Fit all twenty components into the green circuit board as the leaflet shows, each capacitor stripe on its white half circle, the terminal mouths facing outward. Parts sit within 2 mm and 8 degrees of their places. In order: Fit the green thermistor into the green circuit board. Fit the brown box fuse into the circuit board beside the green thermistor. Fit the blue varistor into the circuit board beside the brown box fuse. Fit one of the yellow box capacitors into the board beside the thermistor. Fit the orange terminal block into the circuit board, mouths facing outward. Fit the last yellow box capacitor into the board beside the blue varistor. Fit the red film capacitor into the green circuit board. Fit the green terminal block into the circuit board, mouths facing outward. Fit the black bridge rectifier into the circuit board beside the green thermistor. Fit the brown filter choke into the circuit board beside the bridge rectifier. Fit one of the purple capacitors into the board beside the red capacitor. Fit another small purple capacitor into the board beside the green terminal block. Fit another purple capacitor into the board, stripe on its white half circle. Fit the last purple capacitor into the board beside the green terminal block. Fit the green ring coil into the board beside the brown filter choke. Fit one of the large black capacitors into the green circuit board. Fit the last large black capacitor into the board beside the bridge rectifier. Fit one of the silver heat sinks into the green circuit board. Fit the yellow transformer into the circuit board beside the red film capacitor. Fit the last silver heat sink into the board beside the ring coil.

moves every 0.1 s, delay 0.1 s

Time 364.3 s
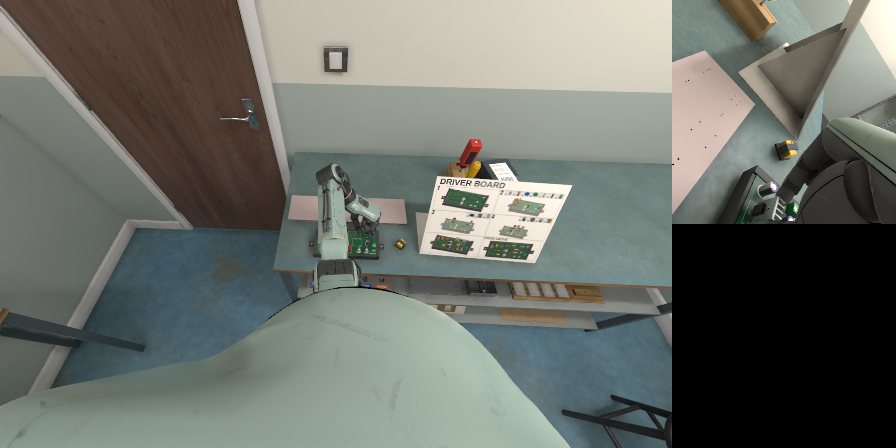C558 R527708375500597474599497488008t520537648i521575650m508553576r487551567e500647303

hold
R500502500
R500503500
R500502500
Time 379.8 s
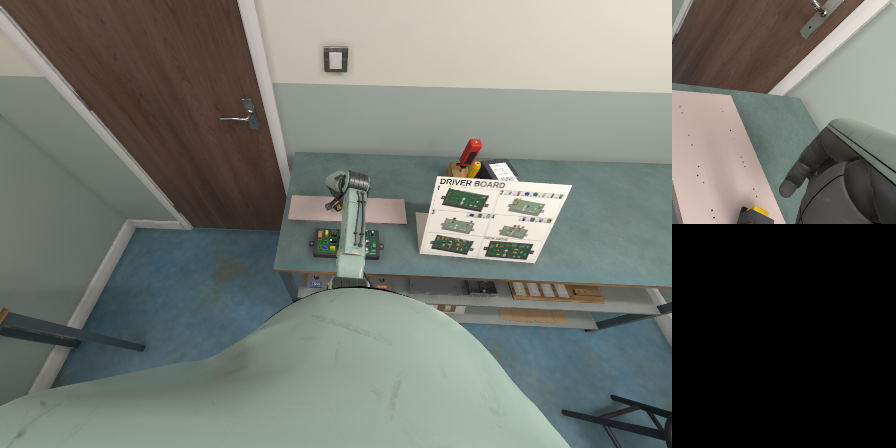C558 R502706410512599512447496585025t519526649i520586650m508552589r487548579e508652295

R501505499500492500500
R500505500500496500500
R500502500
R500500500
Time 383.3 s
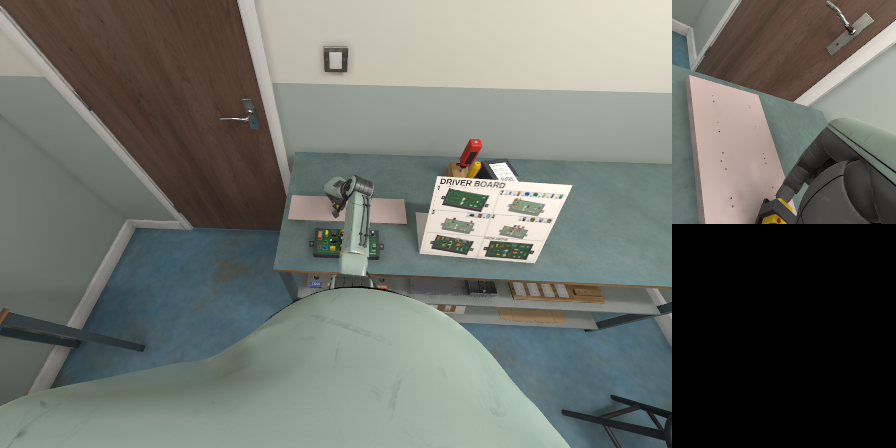C558 R502712409511598514436496576011t520535648i521577650m509553578r487550570e509652295

R510478476500512500500
R513483468500517500500
R515488462500521500500r500501499
R518492458500523500500
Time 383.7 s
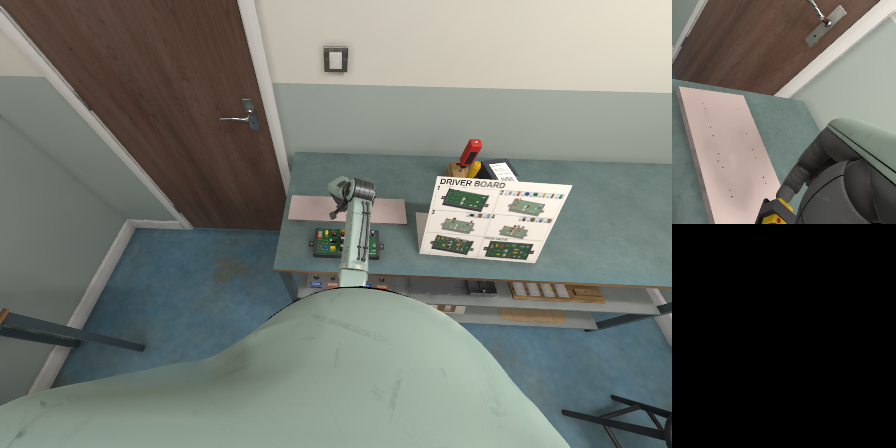C558 R506703399513598513450495587012t520535648i521577650m509554575r487550568e508658283

R519496456500524500500
R519499455499525499500
R518502458499523499500
R516503462500521499500
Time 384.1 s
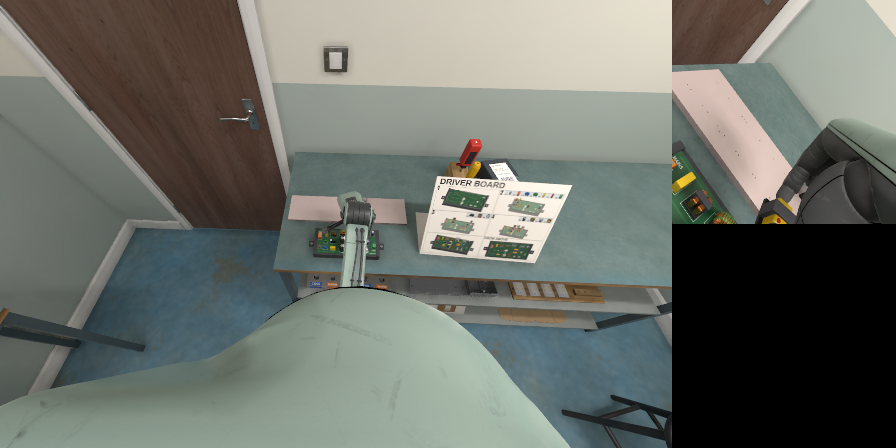C558 R514700380516598508485495599012t520535648i521577650m509554575r487551567e505664263

R512511473500515499500
R506521488499507499500
R502521497
R500514500
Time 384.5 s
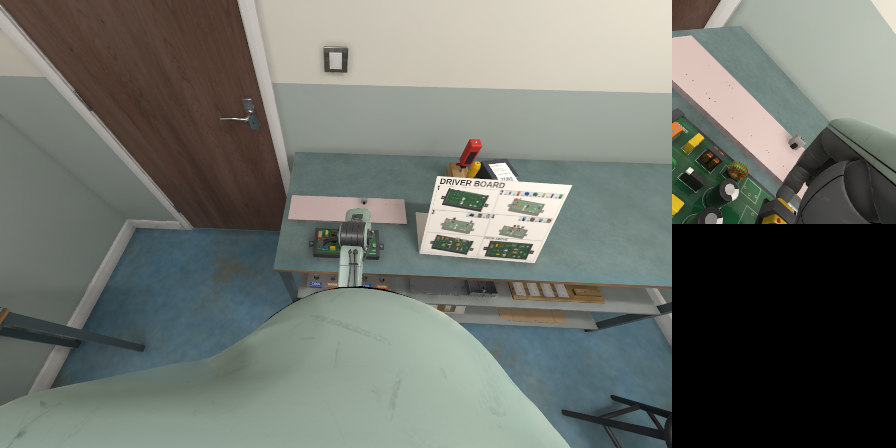C558 R519705368518598504507494600012t520535648i521577650m509554575r487551567e504666251

R500507500500500500500
hold
hold
hold
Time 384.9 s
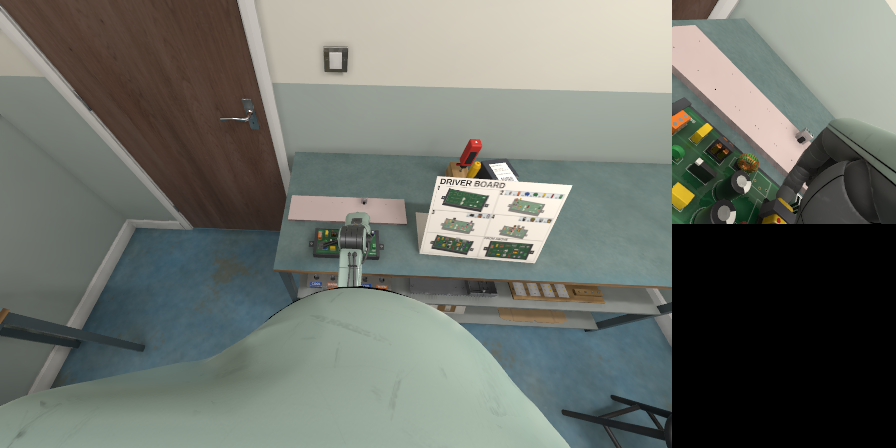C558 R519709368518598504507495600012t520535648i521577650m509554575r487551567e504666250

R500501500
R499503500501499499500
R500503500
R500503499500500500500
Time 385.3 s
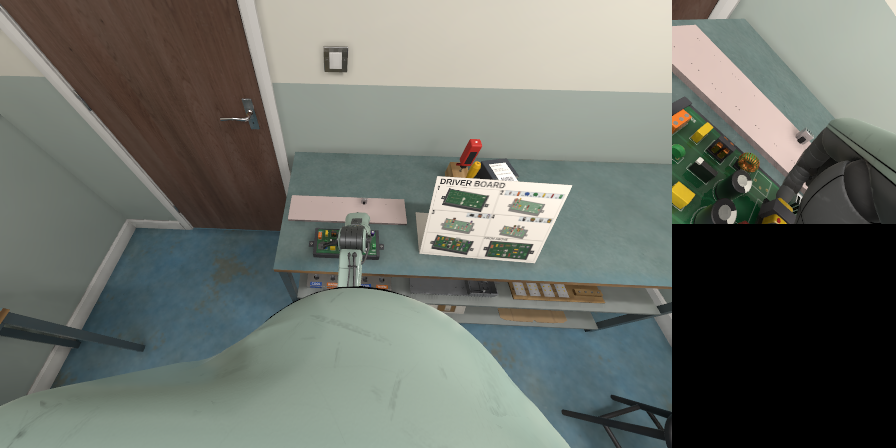C558 R519710368519598504506494600012t520535648i521577650m509554575r487551567e504666250

hold
hold
hold
R500500500
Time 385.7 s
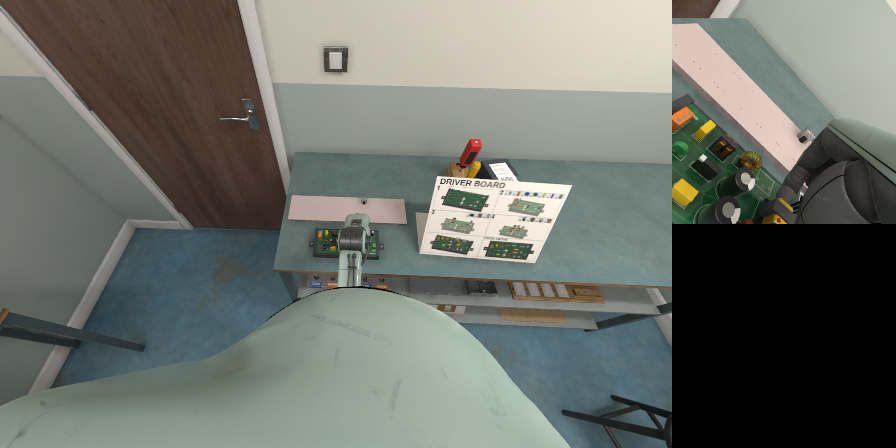C558 R519710367519598504506494600012t520535648i521577650m509554575r487551567e504666249

hold
R500501500
R500503500
hold
hold
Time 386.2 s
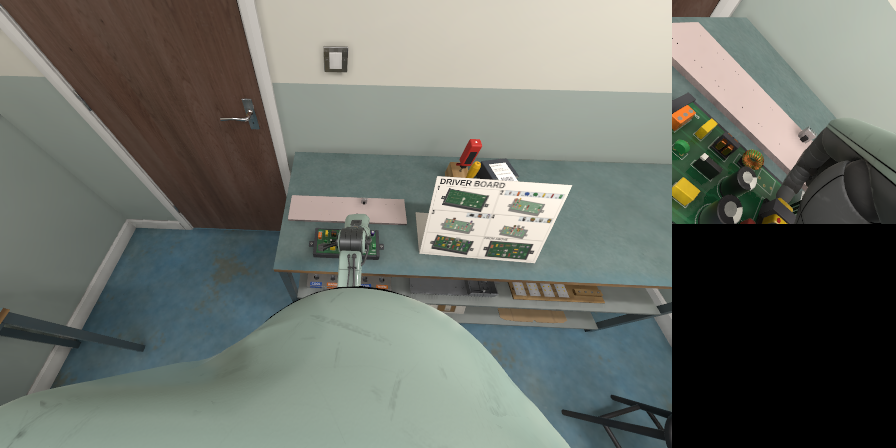C558 R519711368519598504506494600012t520535648i521577650m509554575r487551567e504666249

hold
Rt500506499i501493498
Rt500502500i500498500
Rt500499500i500501500
hold
Rt500499500i500501500
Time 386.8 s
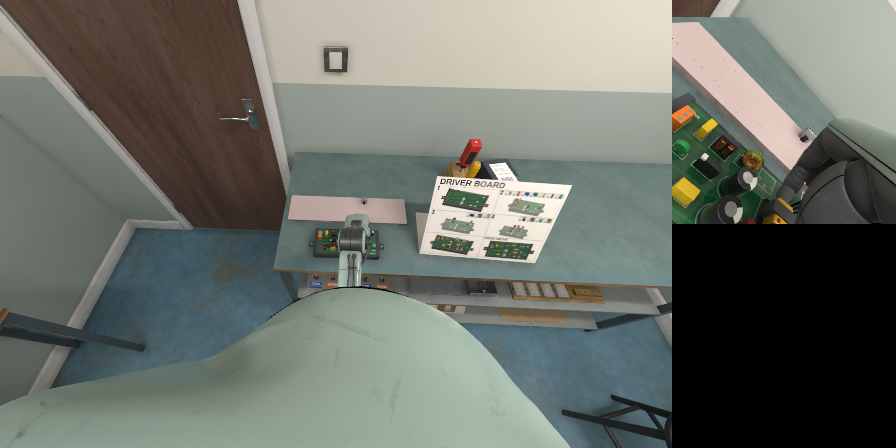C558 R519711368519598504506494600013t520534648i520578650m509554575r487551567e504666249

Rt500499500i500501500
Rt500499500
Rt500499500
R500500501i500501500m500500501r500500501
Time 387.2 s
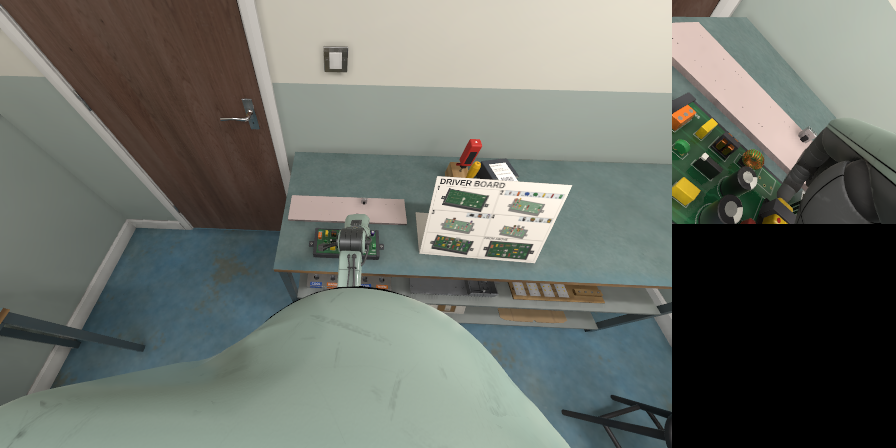C558 R519711368519598504506494600015t520533648i520580650m509554575r487551567e504666249

Rt500499500m500499506r500498506
R500499501i500501500m500499507r500497508
R500492501t500499500m499500507r500498507
R500485502m500500503
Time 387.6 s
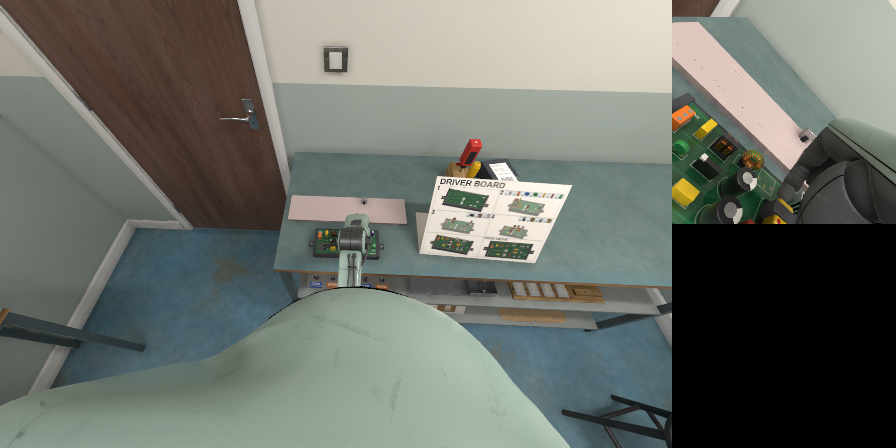C558 R519711368519598504506494600016t520532648i520581650m509553580r487549572e504666250

R502482510500500499500m500500502
R504482521500501497500m500499504r500500502
R507489537499501494500r500500503
R510497550499501493500m500499504r500500503
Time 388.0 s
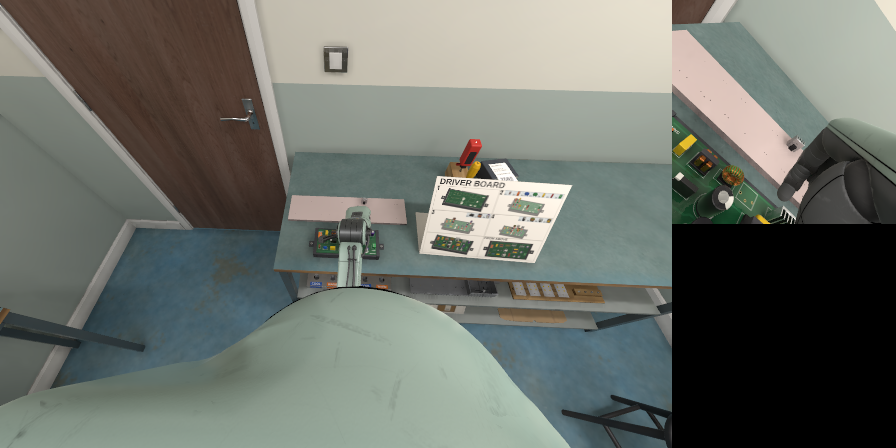C558 R520704373521598505507494600017t520531648i520581650m508553584r487549576e504665256

R511499556499501492500m500500503r500500502
R510500557500501492500i500501500
R510500554500500492500t500499501r500500501
R509501550500500492500
